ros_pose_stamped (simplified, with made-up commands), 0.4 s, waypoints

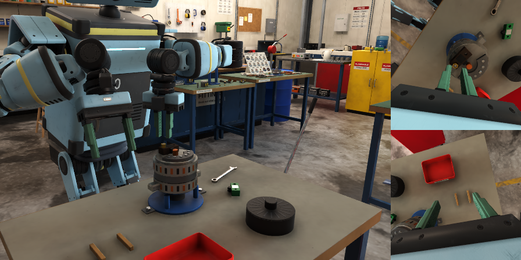R 477 -290 250, 40 -7 -92, -16 -99 1, 74. L 368 -48 214, 0 -1 -100, 93 38 -1, 22. Base. Camera 1068 -671 485, -65 71 -27, 73 68 1
right_pose: {position: {x: 0.4774, y: -0.2904, z: 0.2499}, orientation: {x: 0.976, y: -0.076, z: 0.205, w: 0.021}}
right_gripper: {position: 0.0740}
left_pose: {position: {x: 0.3683, y: -0.0483, z: 0.2143}, orientation: {x: 0.557, y: 0.830, z: -0.005, w: 0.002}}
left_gripper: {position: 0.0216}
base: {forward: 0.0000, left: 0.0000, turn_left: 0.000}

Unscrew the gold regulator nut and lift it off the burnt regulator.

right_pose: {position: {x: 0.4776, y: -0.2904, z: 0.2498}, orientation: {x: 0.976, y: -0.076, z: 0.205, w: 0.021}}
left_pose: {position: {x: 0.3661, y: -0.0486, z: 0.1856}, orientation: {x: 0.560, y: 0.829, z: 0.002, w: 0.001}}
base: {forward: -0.0001, left: 0.0001, turn_left: 0.000}
